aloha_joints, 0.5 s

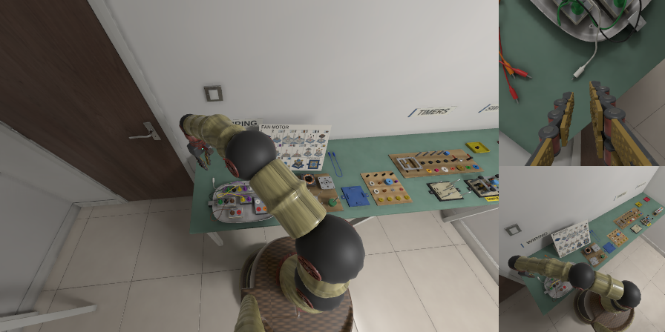R joints -38 18 48 54 0 60 -14, 559 409 193, -1 -2 -100, -79 62 0, 20. Torso joints 274. Base. Camera 48 195 933, 56 -2 -83, -3 -100 0
[-0.659, 0.319, 0.841, 0.945, -0.005, 1.054, -0.243, 0.15, 0.274, 0.000, 0.000, 0.000]

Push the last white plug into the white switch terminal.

[-0.662, 0.324, 0.854, 0.948, 0.005, 1.003, -0.315, 0.15, 0.274, 0.000, 0.000, 0.000]
